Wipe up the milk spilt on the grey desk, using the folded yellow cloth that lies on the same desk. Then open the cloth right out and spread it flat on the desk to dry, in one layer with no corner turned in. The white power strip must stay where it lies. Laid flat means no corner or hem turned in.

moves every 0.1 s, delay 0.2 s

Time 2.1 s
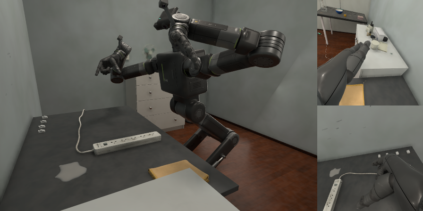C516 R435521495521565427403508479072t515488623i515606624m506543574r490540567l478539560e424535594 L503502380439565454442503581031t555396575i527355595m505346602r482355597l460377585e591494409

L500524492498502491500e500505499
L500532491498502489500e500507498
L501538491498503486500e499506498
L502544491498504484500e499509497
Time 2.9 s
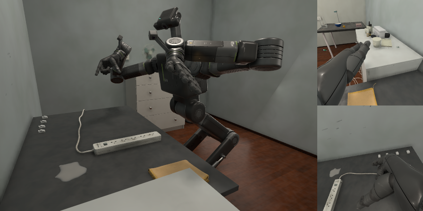C516 R435521494521565427403508479072t515488623i515606624m506543574r490540566l479539560e424535594 L505529373458579454453525585031t555396575i527355595m505346602r482355597l460377585e591500407

L510558506499511480500e500512498
L511556510499512480500e500511498
L512550513500512482500e500511499
L513549515501512483500e499510499
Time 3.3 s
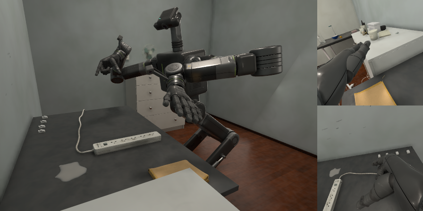C516 R435521494521565427403507479072t515488623i515606624m506543574r490540566l479539560e425535594 L509555374477587457477538589031t555396575i527355595m505346602r482355597l460377585e591504406

L512542516501511485500e499509499
L512537516501510487500e499508499
L510531516502509489500e501509500
L508523513501508491500
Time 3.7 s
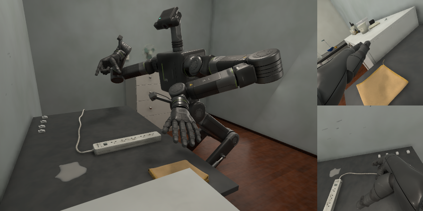C516 R435521494521565427403508479072t515488623i515606624m506543574r490540566l479539560e425535594 L515574380490591460500540592031t555396575i527355595m505346602r482355597l460377585e590508406

L506516510501506494500
L504508506501503496500
L502502503
L501500502
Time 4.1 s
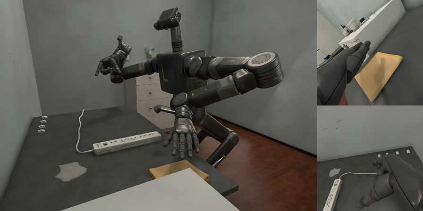C516 R435521494521565427403508479072t515488623i515606624m506543574r490540566l479539560e424535594 L518581383495592462511539592031t555396575i527355595m505346602r482355597l460377585e591510406

hold
hold
hold
hold
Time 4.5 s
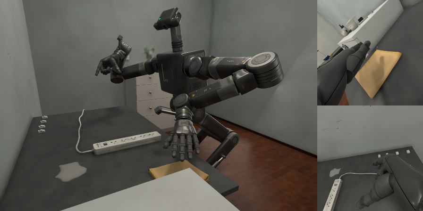C516 R435521494521565427403508479072t515488623i515606624m506543574r490540566l479539560e424535594 L518581384495593462511538592031t555396575i527355595m505346602r482355597l460377585e590510406

L500498501
L500497502
hold
hold
